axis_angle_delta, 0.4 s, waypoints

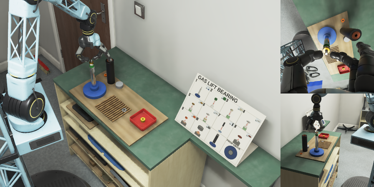R 478 299 1051, 0 0 -100, 99 -13 0, 19, tips 0 -25 158, 30 99 174, 0 18 160, -30 98 175. Camera 26 -1191 2269, 33 64 -69, 89 -45 0

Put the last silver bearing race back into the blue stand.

position: 1.0 -2.6 2.1; rotation: 0.04 -0.13 0.99 1.0; gripper: 4.1; thumb: 0.0 -0.9 0.0; index: 0.0 2.5 -1.5; middle: 0.0 1.2 0.0; ring: 0.0 2.5 -1.6
